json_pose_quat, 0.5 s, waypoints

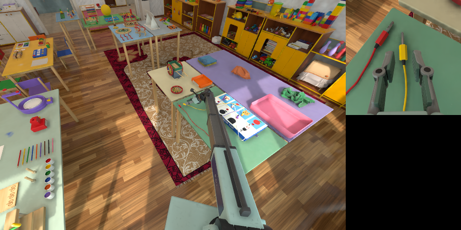R 985 262 46, 16 71 -68, 97 -22 0, 28. Base. Camera 31 187 944, 64 15 -75, 22 -98 0
{"arm": {"position": [0.985, 0.262, 0.046], "rotation": [0.249, -0.718, -0.571, -0.311], "gripper": 0.028}, "base": [0.000, 0.000, 0.000]}

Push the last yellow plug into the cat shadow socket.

{"arm": {"position": [0.988, 0.276, 0.021], "rotation": [0.251, -0.714, -0.576, -0.310]}, "base": [0.000, 0.000, -0.001]}
